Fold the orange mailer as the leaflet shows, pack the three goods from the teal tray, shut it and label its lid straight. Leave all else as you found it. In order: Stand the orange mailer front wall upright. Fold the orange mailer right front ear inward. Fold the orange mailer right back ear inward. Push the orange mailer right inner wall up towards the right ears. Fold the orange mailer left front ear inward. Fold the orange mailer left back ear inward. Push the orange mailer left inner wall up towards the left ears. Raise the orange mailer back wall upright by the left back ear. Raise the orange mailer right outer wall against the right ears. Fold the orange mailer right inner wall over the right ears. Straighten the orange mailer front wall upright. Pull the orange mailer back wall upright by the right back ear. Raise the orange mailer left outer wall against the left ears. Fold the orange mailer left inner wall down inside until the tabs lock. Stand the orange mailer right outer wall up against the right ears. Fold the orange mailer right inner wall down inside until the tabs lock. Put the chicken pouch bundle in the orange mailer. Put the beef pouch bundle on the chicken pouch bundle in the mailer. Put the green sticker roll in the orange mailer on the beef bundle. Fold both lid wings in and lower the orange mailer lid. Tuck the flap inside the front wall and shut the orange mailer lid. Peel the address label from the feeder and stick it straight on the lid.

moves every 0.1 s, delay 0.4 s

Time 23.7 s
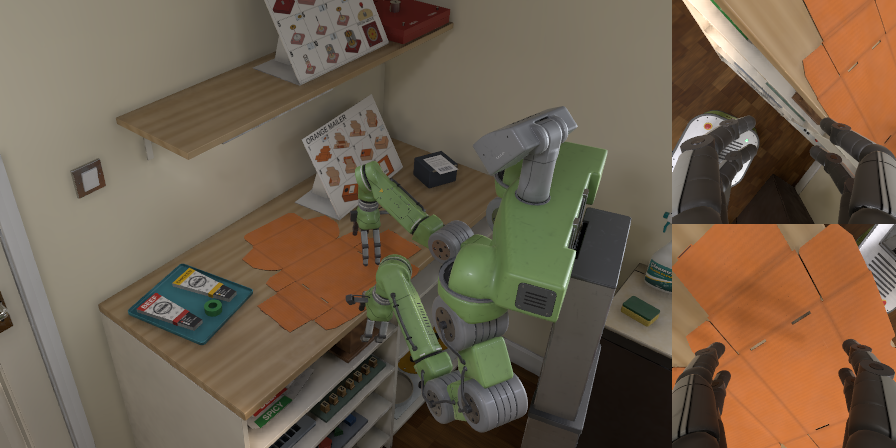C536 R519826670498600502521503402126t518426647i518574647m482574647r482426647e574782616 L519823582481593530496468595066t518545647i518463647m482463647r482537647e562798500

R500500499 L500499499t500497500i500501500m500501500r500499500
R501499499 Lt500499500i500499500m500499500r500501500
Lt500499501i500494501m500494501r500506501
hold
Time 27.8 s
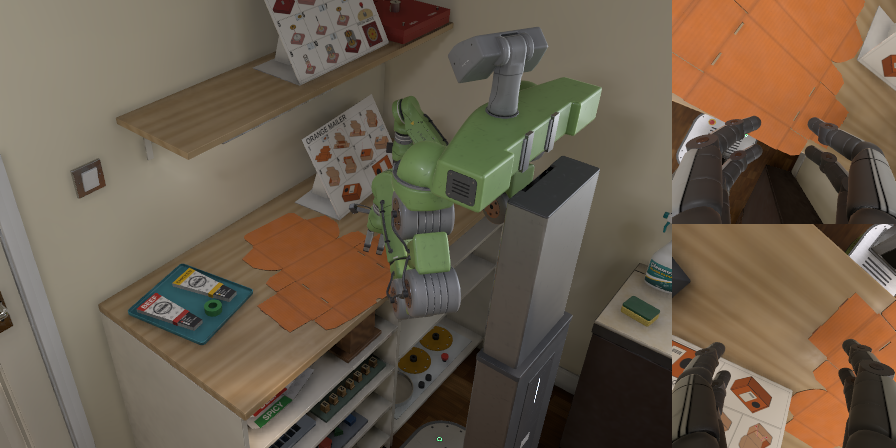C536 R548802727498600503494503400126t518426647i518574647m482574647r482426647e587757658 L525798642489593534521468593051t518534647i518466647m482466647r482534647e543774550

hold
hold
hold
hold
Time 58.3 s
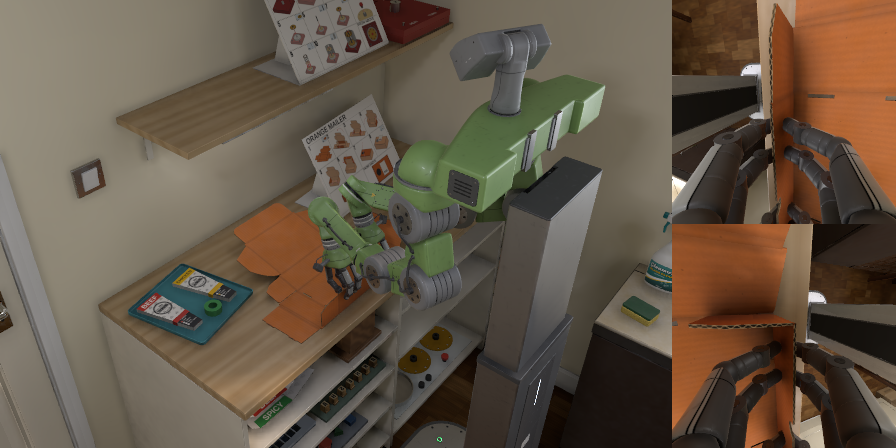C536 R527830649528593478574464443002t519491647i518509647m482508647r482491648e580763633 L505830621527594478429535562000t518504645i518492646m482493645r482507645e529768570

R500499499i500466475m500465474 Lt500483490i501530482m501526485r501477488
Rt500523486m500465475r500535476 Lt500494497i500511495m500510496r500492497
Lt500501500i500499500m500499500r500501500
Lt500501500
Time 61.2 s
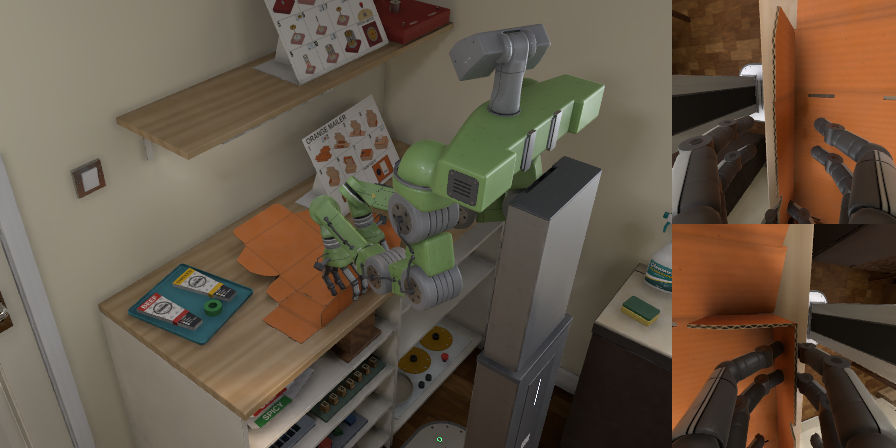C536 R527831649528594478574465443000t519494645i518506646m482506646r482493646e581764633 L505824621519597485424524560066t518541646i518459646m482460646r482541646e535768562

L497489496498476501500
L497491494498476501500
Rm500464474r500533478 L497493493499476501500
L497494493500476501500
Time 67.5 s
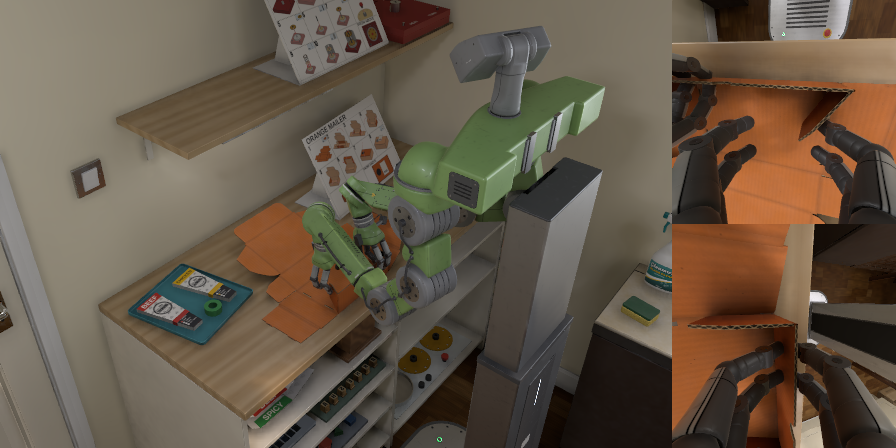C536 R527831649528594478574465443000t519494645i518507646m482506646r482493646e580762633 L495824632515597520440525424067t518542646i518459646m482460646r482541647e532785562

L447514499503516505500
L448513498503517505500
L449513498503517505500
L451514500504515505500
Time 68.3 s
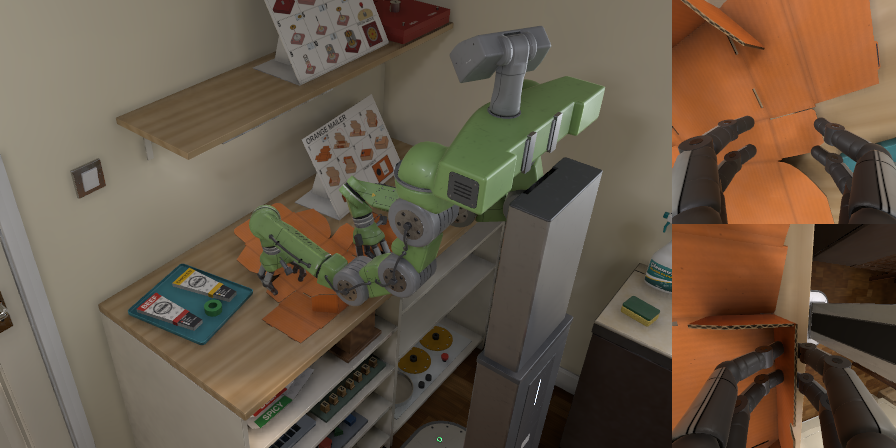C536 R527831649528594479574465442000t519494645i518507646m482506646r482493646e581762633 L455829630514597521412522459066t518541646i518459646m482460646r482541647e508776572

L516504512498498507500
L519503511496496510500
L518500507493492516500t500500501
L518496504490489520500
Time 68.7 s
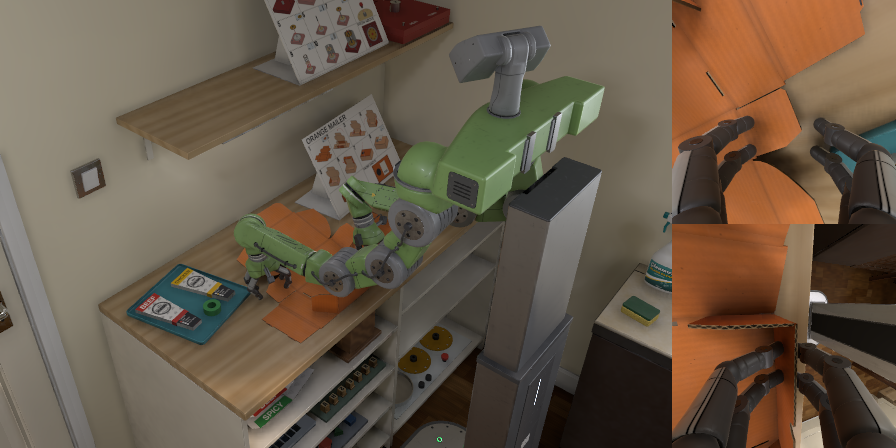C536 R527831649528594479574465443000t519494645i518507646m482506646r482493646e581762633 L449836635513597522409520464066t519541646i518459646m482460646r482541647e504774576

L518494503489487522500t500494500i500504500m500504500r500496500
L517492504489485520500t500488499i500511499m500511499r500489499
L517490505494485512500t500482498i500519497m500519497r500481497
L518487506501485503500t500482498i500519496m500519496r500481496
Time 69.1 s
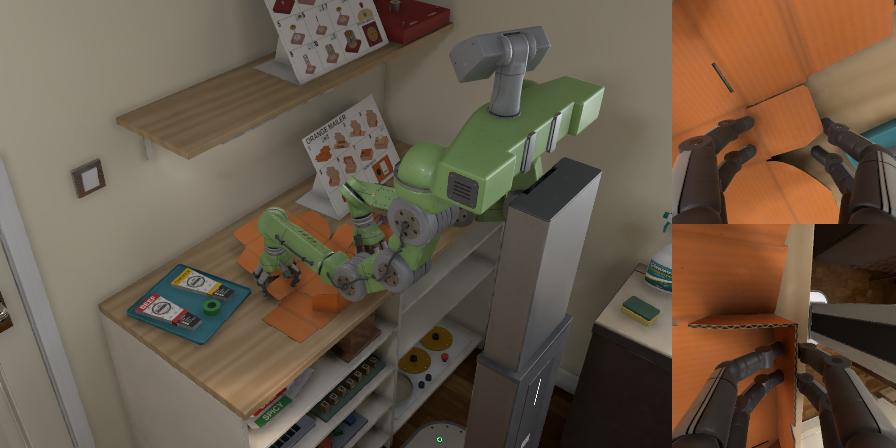C536 R527831649528594479574465442000t519494645i518507646m482506646r482493646e581762633 L455836638490599512411497454072t519547647i518459646m482460646r482541647e515779576

L521488505506486498500t500500501i500490501m500489501r500510500
L520488506508487496500r500518502
L519490508509488494500r500520501
L516491510509490493500t500504500r500508500
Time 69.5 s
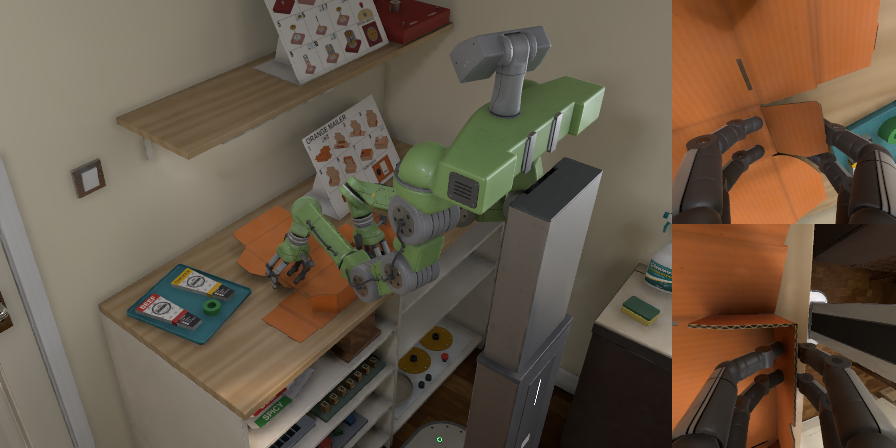C536 R527831649528594478574465443000t519494645i518507646m482506646r482493646e581762633 L459832639471596500423477440048t519536646i518472645m482473645r482529645e522780577

L513492512508493492500m500498500r500499500
L511493511508496492500
L510494510508499493500
L509496509508501493500
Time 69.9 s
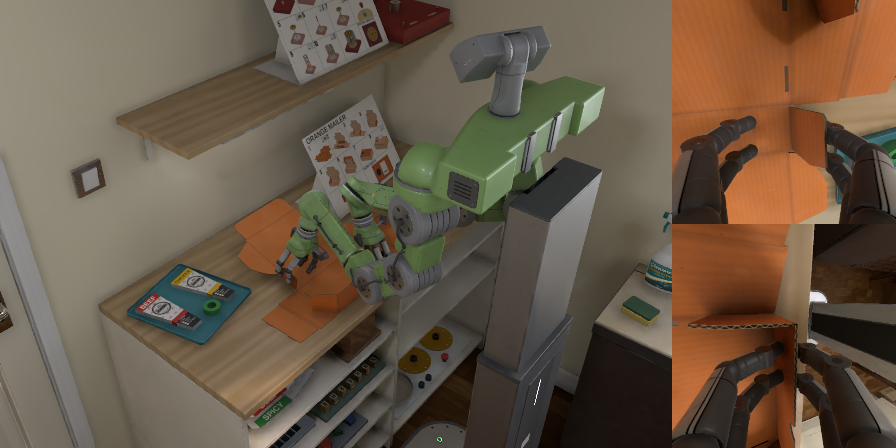C536 R527831649528594478574465442000t519494645i518507646m482506646r482493646e581762633 L467828643477597506435489425065t519541647i518460647m482460646r482544647e524781576

L508498509507502494500t500499500r500498500
L507496507506502496500r500497500
L504480499504501497500t500499500
R502503499 L500466489t500499500r500496500
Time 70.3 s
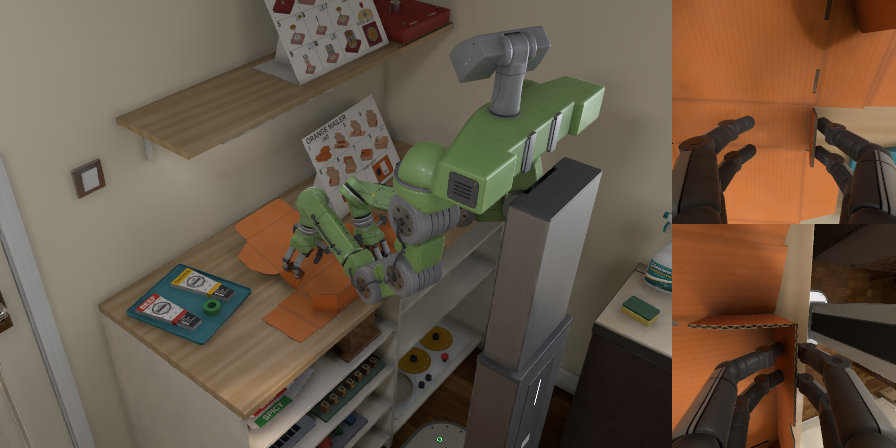C536 R527831649528594478574465443000t519494645i518507646m482506646r482493646e581762633 L473825648488598518438507422067t519543647i518459646m482459646r482543647e524781575

R503499498502500502500 L494473474499500497500
R503493498504500504500 L488491461498500495500
R503490498504500505500 L482502448497500494500r500501500
R502489498505500506500 L479505439498500494500r500501500
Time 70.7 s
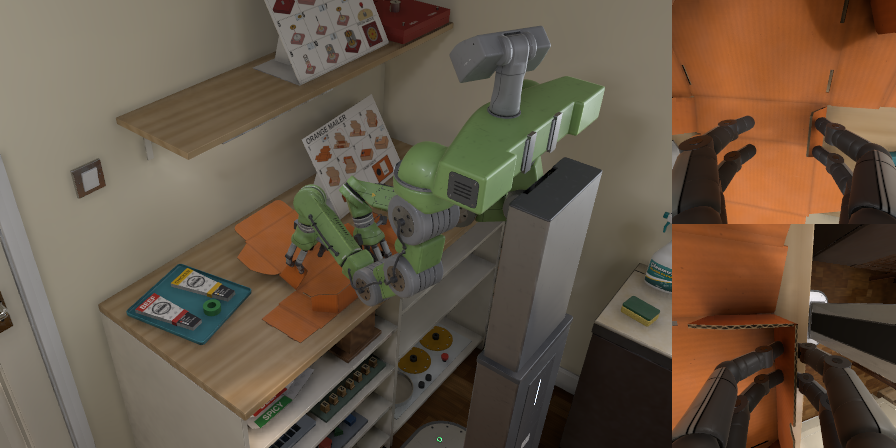C536 R527831649528594478574465443000t519494645i518507646m482506646r482493646e581762633 L474818648493597524437514424066t519542647i518459646m482459646r482541647e523780574

R502491498505500506500 L479507436498500494500
R502491498505500506500 L483510438497500493500
R502491499505500505500 L491516446495500488500
R502491499505500505500 L499522453493500483500
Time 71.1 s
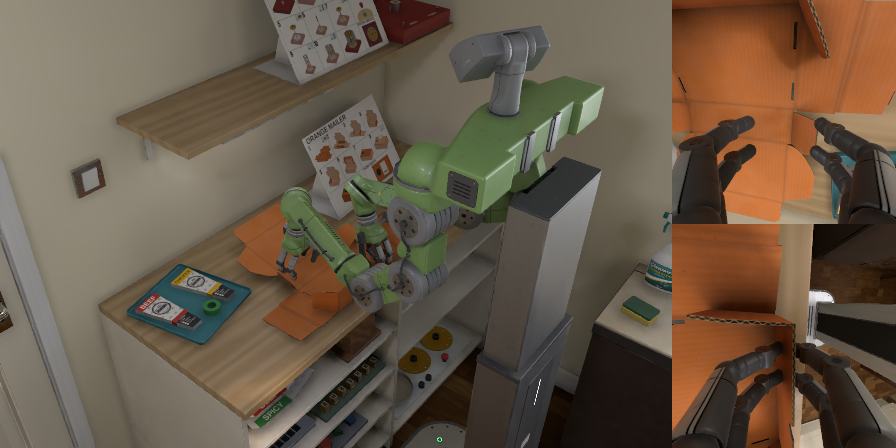C536 R528828649520597484576474441000t519494645i518506646m482506646r482493646e587763630 L468817629500597522438518424066t519541647i518459646m482459646r482540647e522781566

R501492500505500506500 L501525454492500479500
R501493499504500505500 L501523455493500479500
R501495499502500503500e505502498 L500514470495500487500e486481497
Re503500499 L501505488
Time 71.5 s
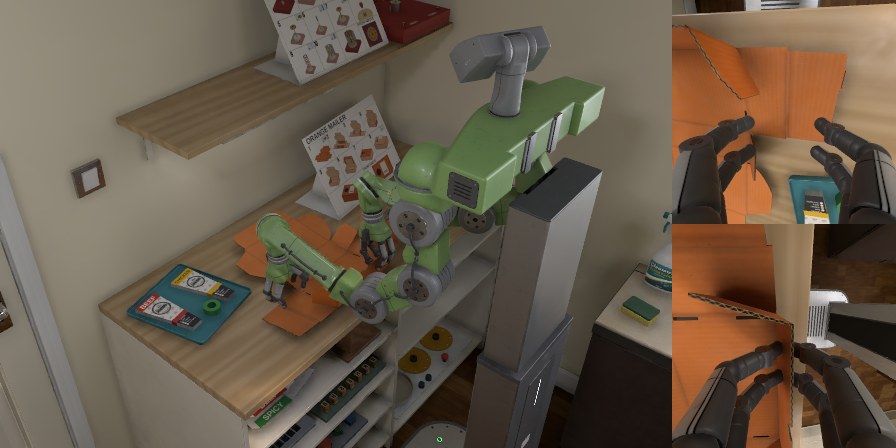C536 R528824649512599492578485439000t519493646i518506646m482505646r482493646e593764627 L464823605517597518442524423066t519541647i518459646m482459646r482540647e520780559

L502500498499501500500
R502501500500500500500 L502500500
hold
hold
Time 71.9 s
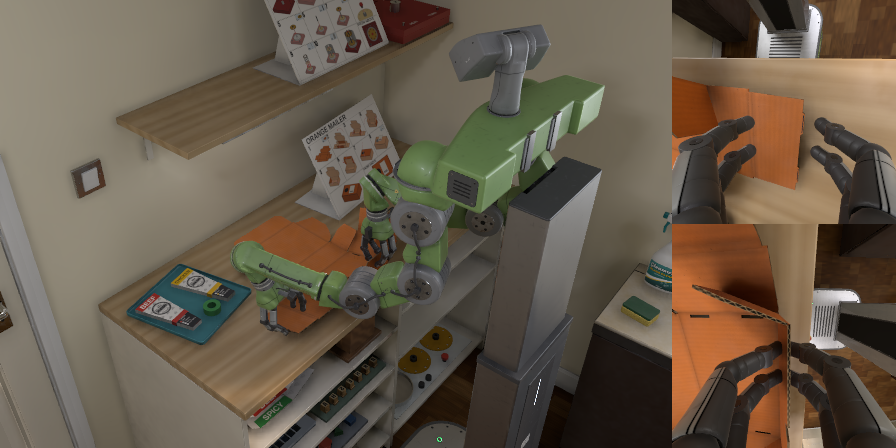C536 R528822649506600495579492439000t519493646i518506645m482505645r482493646e597764626 L465829593536593512447531421066t519541647i518459646m482459646r482540647e514773558

L502511500
L504521501500501500500
L508518505
L510506511
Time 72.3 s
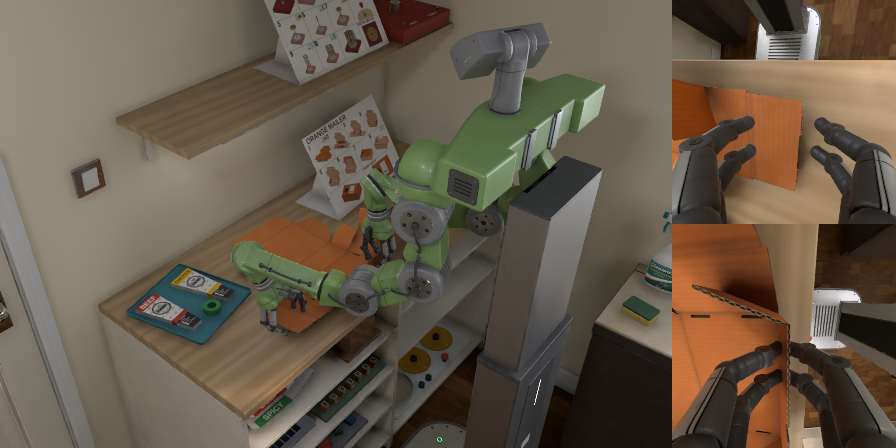C536 R528822649506600495579492439000t519493646i518506645m482505645r482493646e597764626 L465829593536593511446530421066t519541647i518459646m482459646r482540647e514773558

L513501513r500501500
R502501500 L514500513501500500500
R504506498503500503500 L511498510503500502500
R506512495506500507500 L508494507505500505500
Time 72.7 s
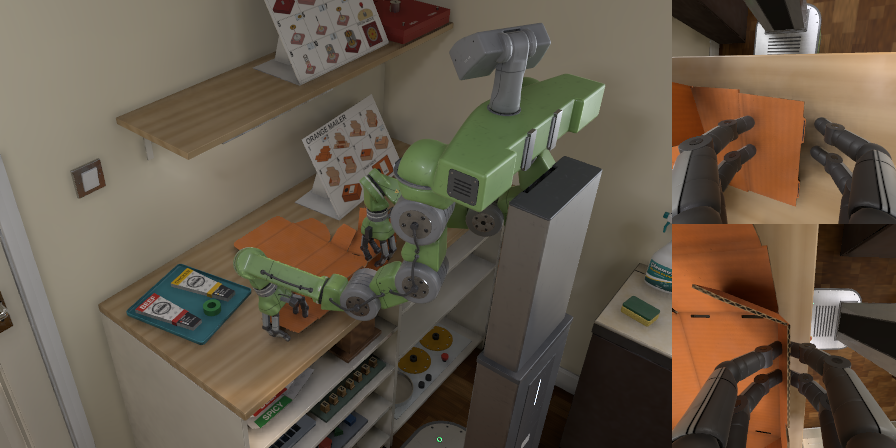C536 R528822649506600495579492439000t519493646i518506645m482505645r482493646e597764626 L467835595536593511446530422066t519541647i518459646m482459646r482541646e516777558

R507515493507500508500 L506487507506500508500t500494500
R507515493507500508500t500522487i499465474m499465473 L505482508506500510500t500492500
R506515494506499508500 L507478511505500510500t500491500
R504513495505499507500 L509475514504500510500t500491500
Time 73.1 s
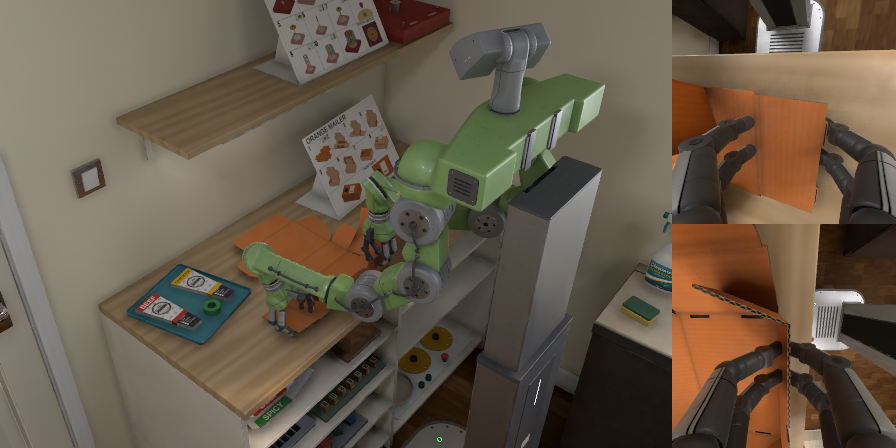C536 R529824649504600498579496439000t519493646i518506645m482505645r482493646e598765625 L470835599533594512445530422072t519547647i518459646m482459646r482541646e518778558

R501508497502500503500i499465474m499465474r499533479 L512471519501500508500
R498502500497500497500 L513469524498500505500t500494499
R496500502492499491500 L515470527497499503500
R494500504488499486500i499465474m499466475r499534479 L516473529497500502500t500496500
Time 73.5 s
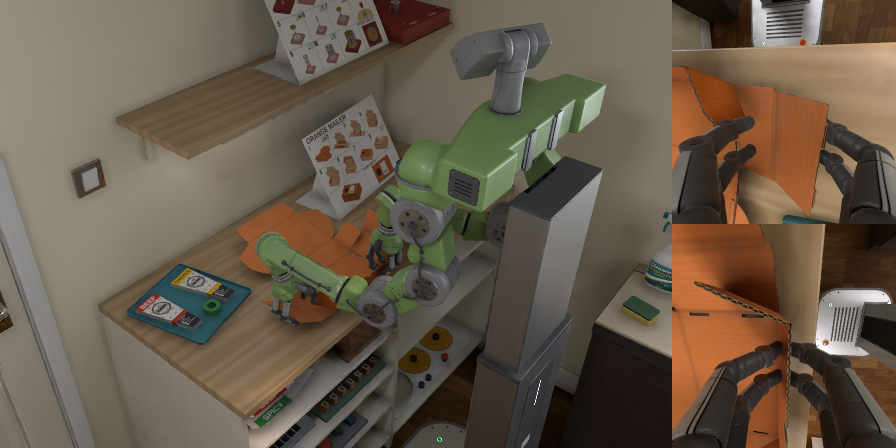C536 R531831647491599508578512439000t519494645i518506645m482505645r482492647e611771621 L472826603518596519440526425067t519542647i518459646m482459646r482541646e527780556

R493500506485499482500 L519477530497500502500t500498500
R493500506484499481500 L522481530497500502500
R494500505486499484500 L524487530497500503500t500499500
R496500503489499487500 L524491529497500503500t499500500
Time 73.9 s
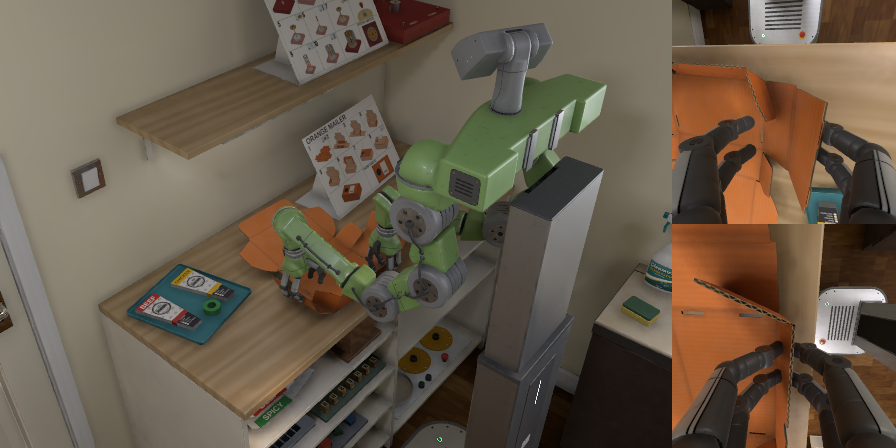C536 R530831647501600500578499438000t519494645i518507646m482505645r482492646e602769624 L478814614512598515438519424063t519538646i518459646m482459646r482541646e528777559

R498500501493499491500 L523496526497500502500
R500500500496499495500 L521499522498500501500t499500500
L517502518t500500501
L515505515
